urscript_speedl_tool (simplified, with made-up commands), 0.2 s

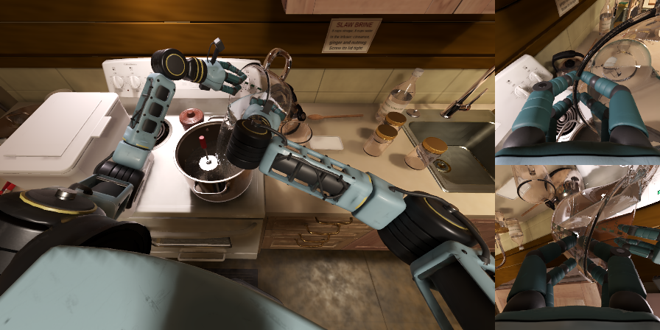R 49 342 421, 23 40 89, -89 -28 36, 3, tips 20 -9 128, 19 11 130, -19 11 131, -19 -9 129. L -29 342 575, 72 48 51, 51 15 -85, 0, tips 19 11 129, 19 -3 131, -19 -4 130, -19 10 130. Base. Head 25 54. Camera 689, 0 81 58, 100 1 0

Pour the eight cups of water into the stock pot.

right: speedl(in_tool([0.007, 0.018, -0.014, 0.02, -0.15, -0.17]), a=5)
right: rq_move(255)
right: set_thumb([0.000, 0.000, 0.000])
right: set_index([0.000, 0.000, 0.000])
right: set_middle([0.000, 0.000, 0.000])
right: set_ring([0.000, 0.000, 0.000])
left: speedl(in_tool([-0.004, -0.006, -0.021, -0.01, 0.24, -0.03]), a=5)
left: rq_move(255)
left: set_thumb([0.000, 0.000, 0.000])
left: set_index([0.000, 0.000, 0.000])
left: set_middle([0.000, 0.000, 0.000])
left: set_ring([0.000, 0.000, 0.000])
set_base([0.000, 0.000, 0.00])
set_head([0.00, 0.00])
